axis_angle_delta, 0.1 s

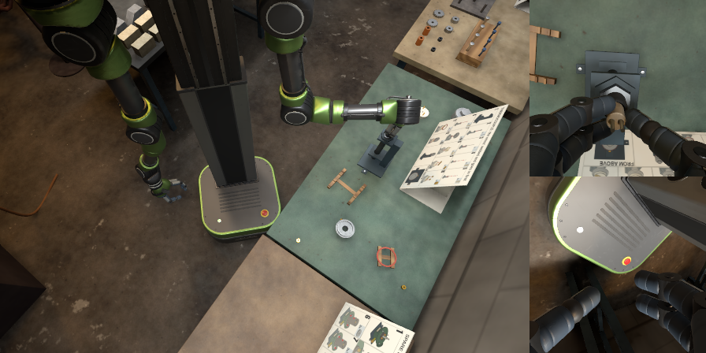R 100 -253 645, -4 54 -84, -72 57 40, 29, tips 0 -24 145, 12 23 147, -12 23 146. L 129 648 994, -7 0 -100, -69 73 5, 7, tips 0 14 146, 12 -11 146, -12 -10 147. Base. Camera 694 78 2042, -40 5 -92, 16 99 -2

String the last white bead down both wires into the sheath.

right position: 0.0 0.0 0.0; gripper: 2.9; index: 0.0 0.0 0.0; middle: 0.0 0.0 0.0
left position: 0.0 0.0 -0.3; rotation: -0.38 0.03 -0.92 0.1; gripper: 0.0; thumb: 0.0 -0.3 -0.1; index: 0.0 0.2 0.0; middle: 0.0 0.3 -0.1
base: 0.0 0.0 0.0
